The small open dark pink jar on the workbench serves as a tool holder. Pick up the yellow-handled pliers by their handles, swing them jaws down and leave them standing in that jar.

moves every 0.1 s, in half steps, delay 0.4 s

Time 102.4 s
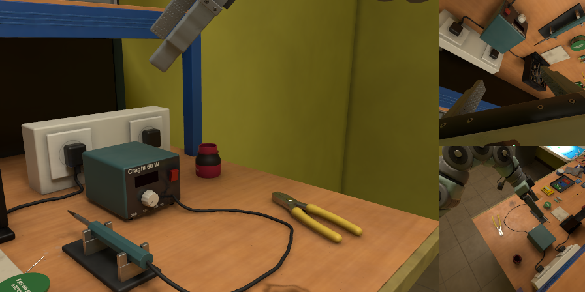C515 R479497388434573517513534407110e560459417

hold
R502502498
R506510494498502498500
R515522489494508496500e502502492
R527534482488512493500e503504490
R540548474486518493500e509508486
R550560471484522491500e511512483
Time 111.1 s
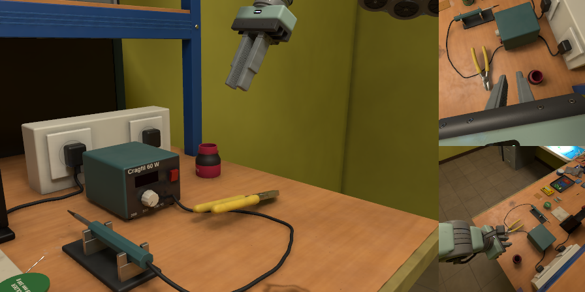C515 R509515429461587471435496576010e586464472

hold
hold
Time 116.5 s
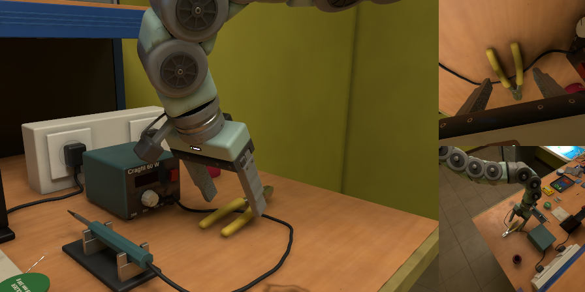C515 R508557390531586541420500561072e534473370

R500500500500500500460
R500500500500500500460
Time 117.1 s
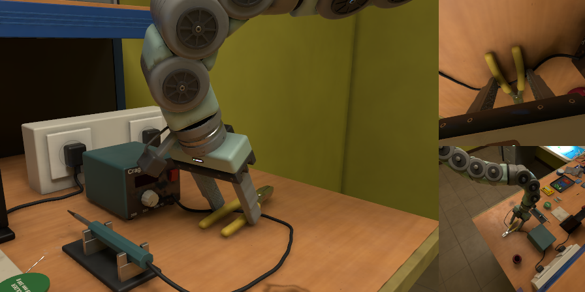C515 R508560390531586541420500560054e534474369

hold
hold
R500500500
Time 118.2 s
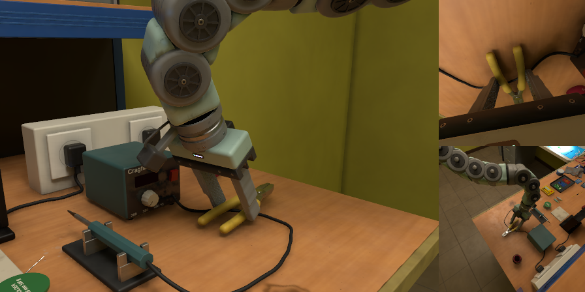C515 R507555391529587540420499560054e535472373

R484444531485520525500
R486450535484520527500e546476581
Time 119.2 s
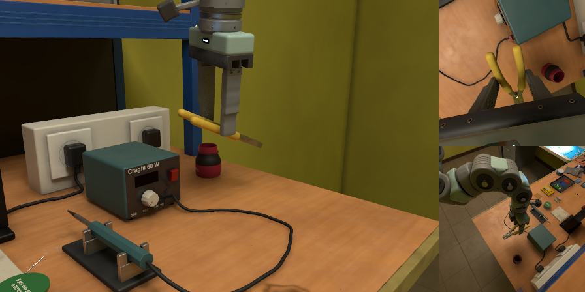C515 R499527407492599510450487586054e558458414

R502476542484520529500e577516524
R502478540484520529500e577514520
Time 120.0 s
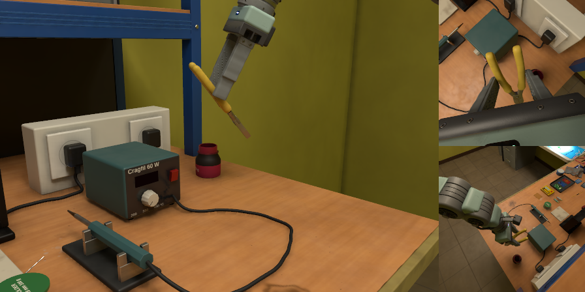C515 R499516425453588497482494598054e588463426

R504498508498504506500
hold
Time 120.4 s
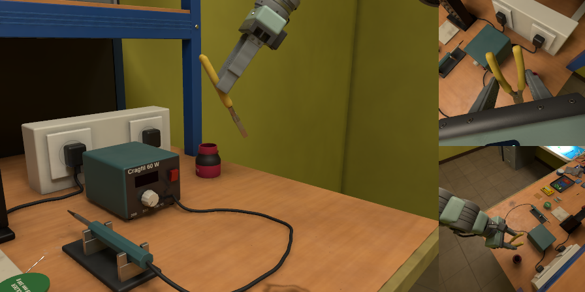C515 R501515429442581496491498600054e598467425

R466496526500500508500
R464492536499500518500
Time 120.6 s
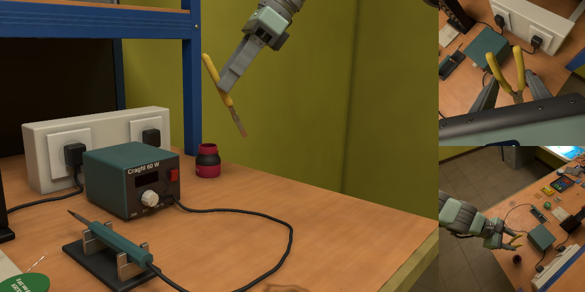C515 R501515429441581496491499600054e598467425

R470488536498500528500
R482490535498500534500
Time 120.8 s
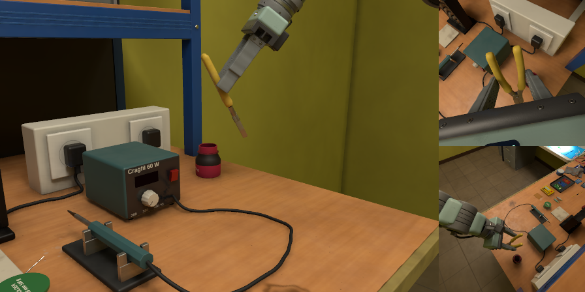C515 R500515430441580496491499600054e598467425

R488492531498500538500
R499500526498502536500
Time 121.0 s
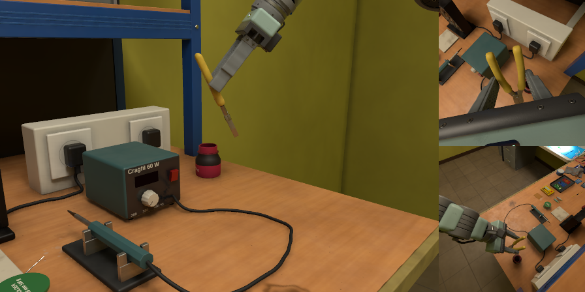C515 R496514433436577495491499600054e596469426

R507506520498502534500
R511512513498500528500
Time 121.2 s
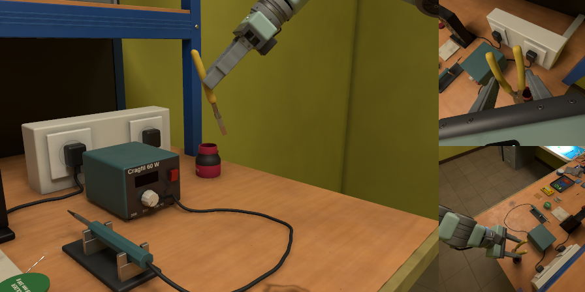C515 R494514436430571494491499600054e597470426

R509518511499502522500
R504526506
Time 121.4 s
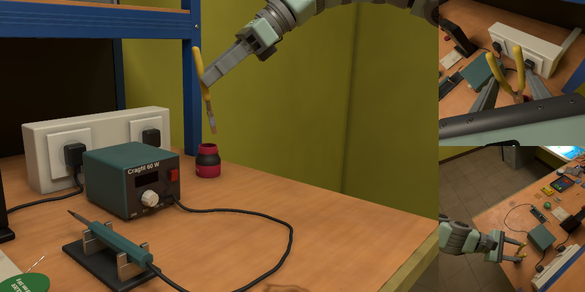C515 R493513440419558493491499600054e603478422

R500532500500500504500
R500536500
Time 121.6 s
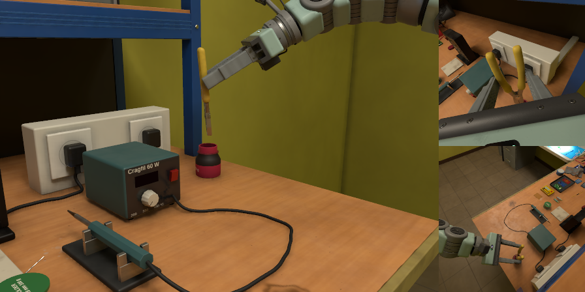C515 R495515441413549493491499600054e606484418

R502538500
R500536500
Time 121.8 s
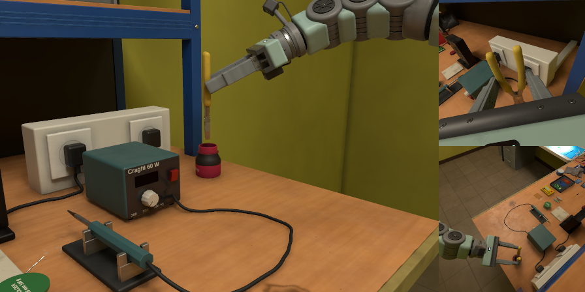C515 R495518442411545493492499600054e606488416

R500534500
R500534500
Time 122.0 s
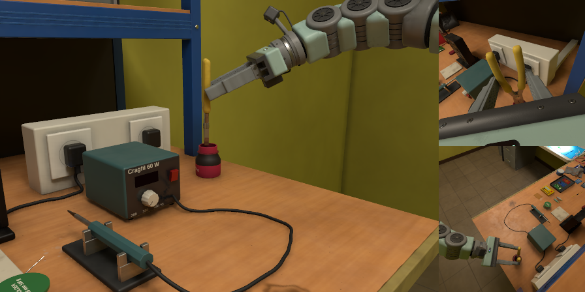C515 R495522442411544493492499600053e605490414

R500532500
R500526500
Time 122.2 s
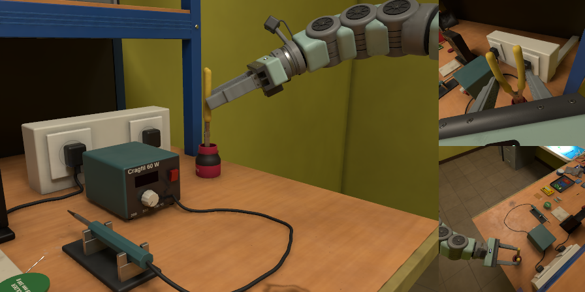C515 R495526442411544493492499600053e605492413

R500520500
R500510500
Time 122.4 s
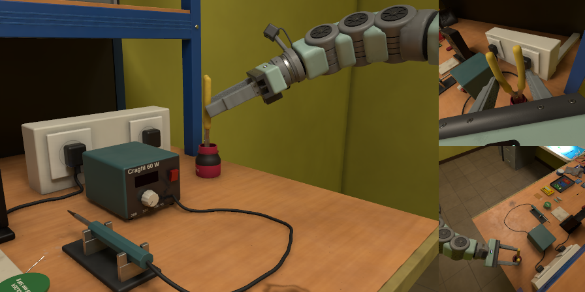C515 R495529442411544493492499600053e604494412

hold
hold
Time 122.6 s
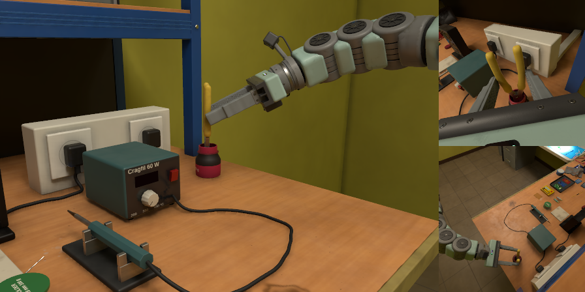C515 R495533442411544493492499600053e603495412

hold
R500502500500500500525
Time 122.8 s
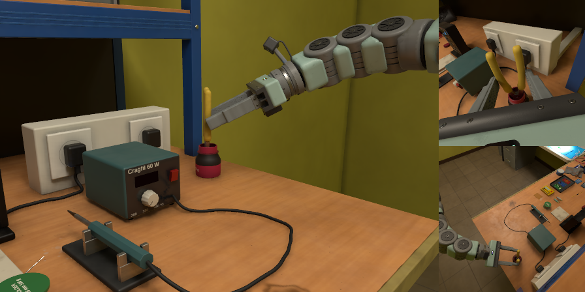C515 R495534442411544493492499600054e603495411

hold
hold
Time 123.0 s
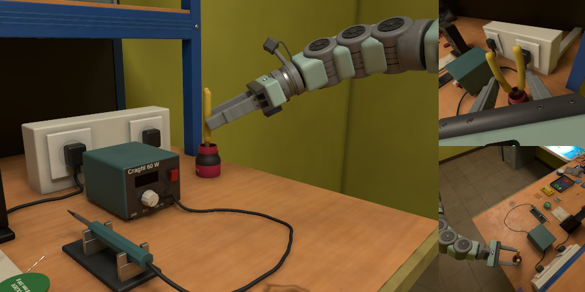C515 R495534442411544493492499600054e603495411

hold
hold
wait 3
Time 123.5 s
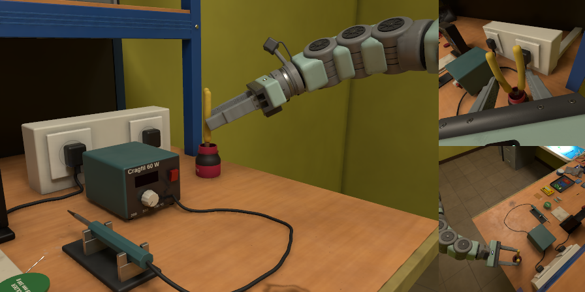C515 R495534442411544493492499600058e603495411

R508494500
R522486503
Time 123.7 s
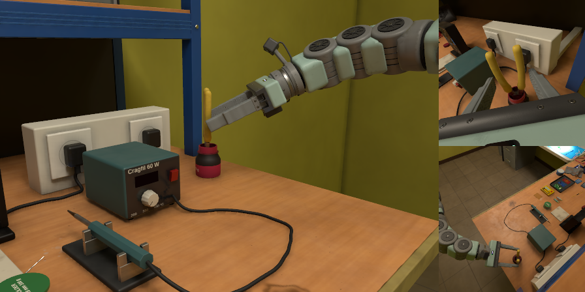C515 R495534442411545493492499600076e603495411

R542478504500500496500
R556470505501500490500
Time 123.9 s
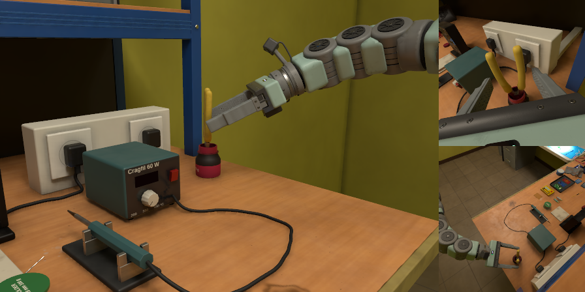C515 R495534442411545493492499600079e603495411

R562468504501500482500
R558468503501500478500
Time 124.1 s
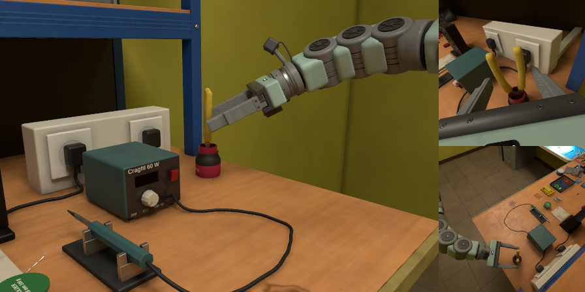C515 R496533442411545493492499600079e605495411

R548470503501498482500
R536474504499498488500
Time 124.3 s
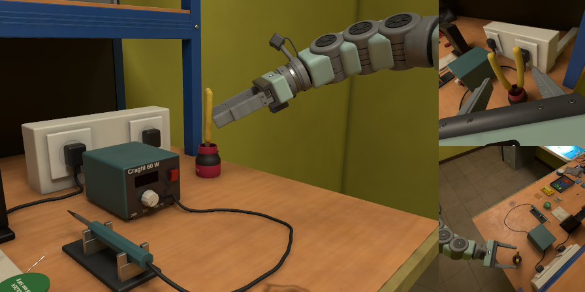C515 R501530443412546493492499600079e610492412

R524482503498500494500
hold
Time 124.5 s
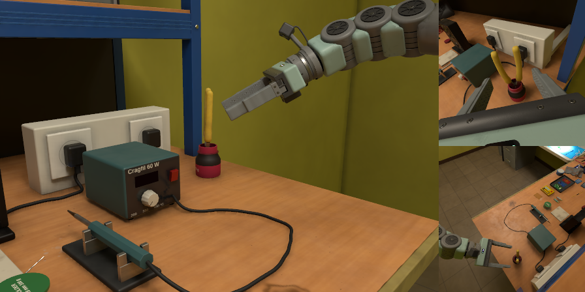C515 R508527443415553494492499600079e616486415

hold
hold
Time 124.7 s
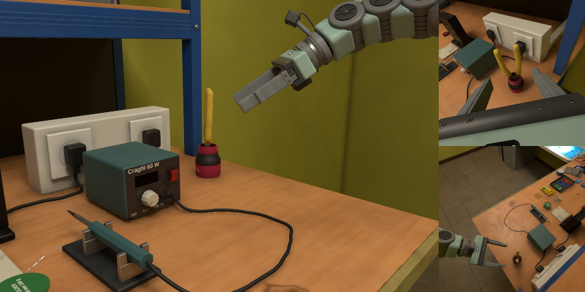C515 R513523443419558494492499600079e618482416

hold
hold
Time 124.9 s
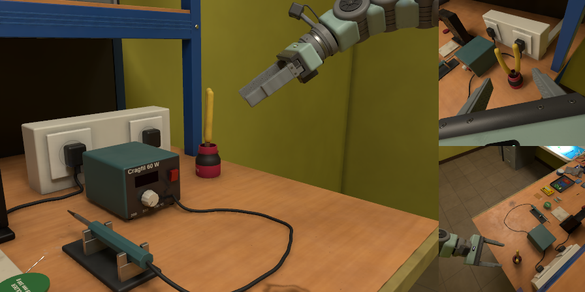C515 R515522444420560494492499600079e619481417

hold
hold
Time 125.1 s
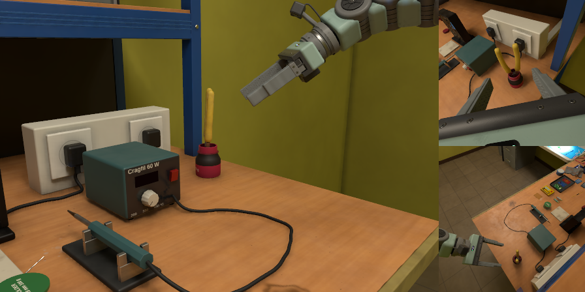C515 R515522444420560494492499600079e619481417

hold
hold
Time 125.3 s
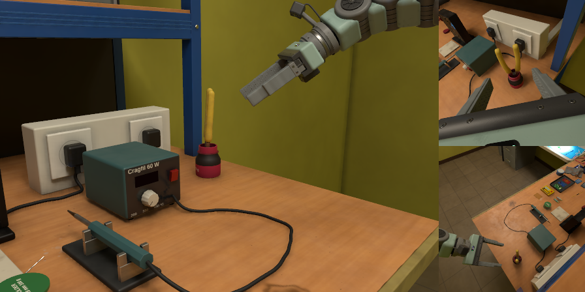C515 R515522444420560494492500600079e619481417

hold
hold
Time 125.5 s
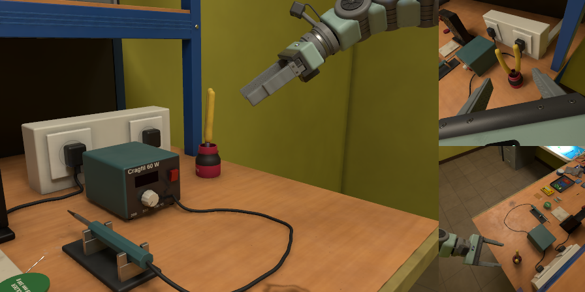C515 R515522444420560494492500600079e619481417

hold
hold
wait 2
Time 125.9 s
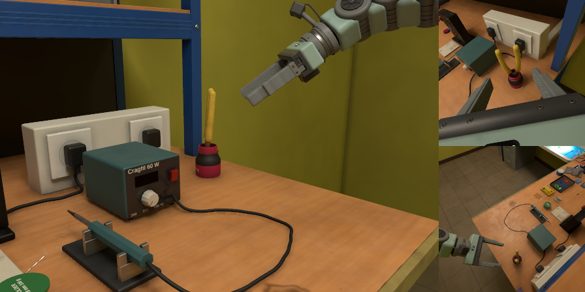C515 R515522444420560494492500600079e619481417

hold
hold
hold
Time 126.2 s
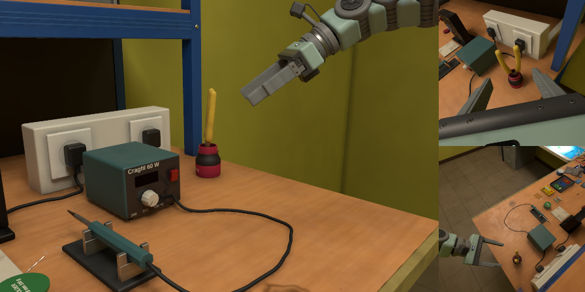C515 R515522444420560494492500600079e619481417

hold
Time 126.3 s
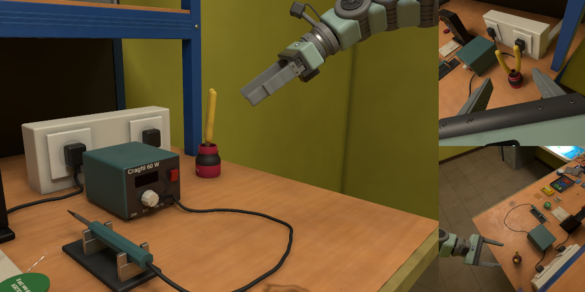C515 R515522444420560494492500600079e619481417

hold
hold
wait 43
done
